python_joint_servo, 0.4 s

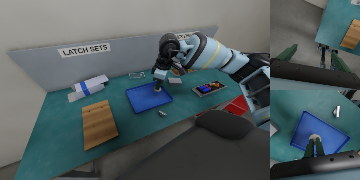R joints 116 63 -76 116 -88 100 17, 459 -310 96, 1 -1 -100, -59 81 -1, 9. L joints 19 127 33 112 130 -90 37, 403 338 274, 0 0 -100, 0 -100 0, 110. Torso joints 346. Base. Head -28 46. Camera 206 -38 428, 62 -32 -72, -46 -89 0
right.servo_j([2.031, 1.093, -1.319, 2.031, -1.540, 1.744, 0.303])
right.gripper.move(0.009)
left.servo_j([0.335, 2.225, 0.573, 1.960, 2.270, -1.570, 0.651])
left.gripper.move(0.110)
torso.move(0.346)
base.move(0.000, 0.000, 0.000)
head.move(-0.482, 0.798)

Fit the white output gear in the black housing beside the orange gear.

right.servo_j([1.979, 1.379, -1.271, 1.999, -1.534, 1.735, 0.216])
right.gripper.move(0.006)
